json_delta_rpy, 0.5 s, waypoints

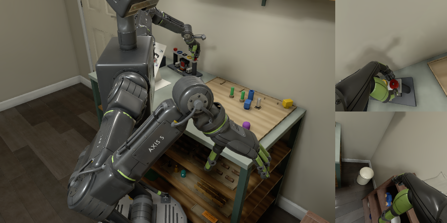R 314 -461 359, 0 0 -100, 100 0 0, 96, tips 15 -12 123, 21 106 124, 4 106 125, -13 107 122, -28 104 102. L 321 743 144, 0 1 -100, -47 -88 -1, 28, tips 14 -25 124, 24 -68 125, 6 -69 126, -10 -40 66, -22 -39 60. Base. Camera 172 -903 801, -2 84 -55, 100 1 -1

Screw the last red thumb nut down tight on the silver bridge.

{"right": {"position": {"x": 1.1, "y": -0.1, "z": -0.4}, "rotation": {"roll": 0.0, "pitch": 0.1, "yaw": 0.0}, "thumb": {"thumb_x": -0.1, "thumb_y": 0.1, "thumb_z": 0.0}}, "left": {"position": {"x": 1.3, "y": -1.1, "z": -1.2}, "rotation": {"roll": -0.1, "pitch": 0.2, "yaw": -0.1}, "grip": 0.19, "thumb": {"thumb_x": 0.8, "thumb_y": -5.2, "thumb_z": 0.1}, "index": {"index_x": 0.0, "index_y": 4.0, "index_z": 0.0}, "middle": {"middle_x": 0.0, "middle_y": 6.0, "middle_z": 0.0}, "little": {"little_x": 0.2, "little_y": 0.0, "little_z": 0.1}}}
